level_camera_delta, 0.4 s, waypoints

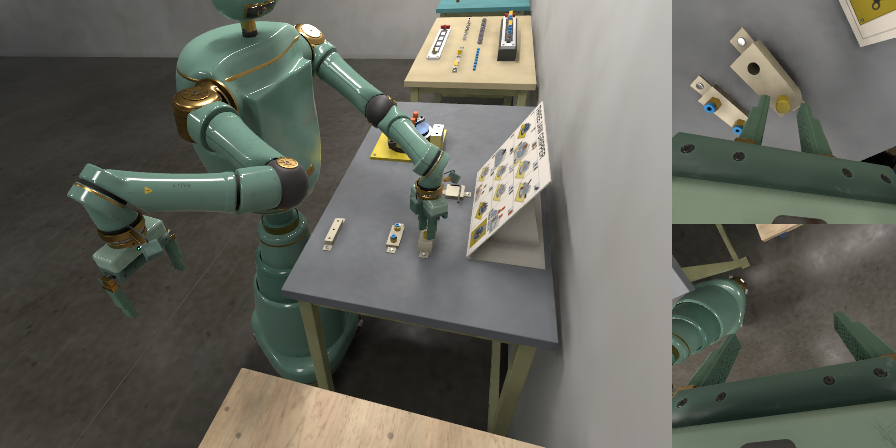R -383 531 514, 0 100 0, -44 0 -90, 110. L 171 737 851, -1 100 0, 33 0 -94, 34. Base. Camera 805, -6 63 77, 100 10 0

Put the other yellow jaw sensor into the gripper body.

R500500500 L500509501500500500500 B500500500
